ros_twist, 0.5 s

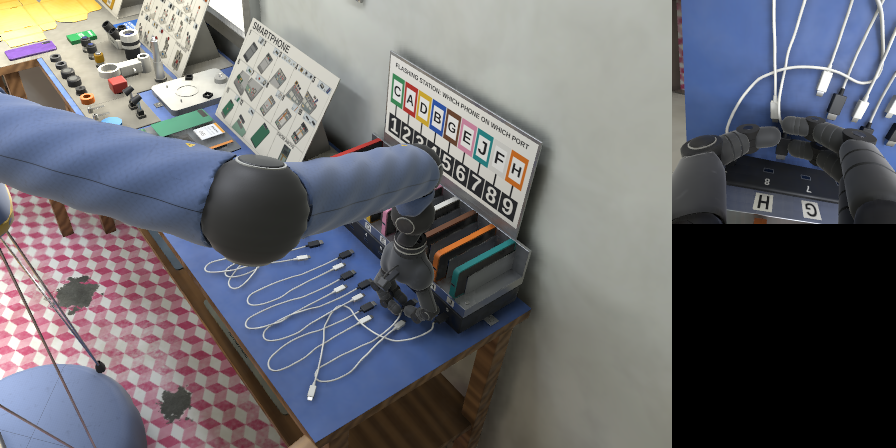R 736 -605 20, 3 1 -100, -15 99 0, 4, tips 0 -15 158, 15 7 159, -15 16 160. Base. Camera 107 -1206 1001, 45 60 -66, 81 -59 1

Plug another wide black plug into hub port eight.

twist: {linear: {x: 0.000, y: -0.014, z: 0.002}, angular: {x: -0.02, y: -0.01, z: 0.00}}
gripper: {position: 0.000}
thumb: {thumb_x: 0.000, thumb_y: 0.000, thumb_z: 0.000}
index: {index_x: 0.000, index_y: 0.000, index_z: 0.000}
middle: {middle_x: 0.000, middle_y: 0.000, middle_z: 0.000}
cmd_vel: {linear: {x: 0.000, y: 0.000}, angular: {z: 0.000}}
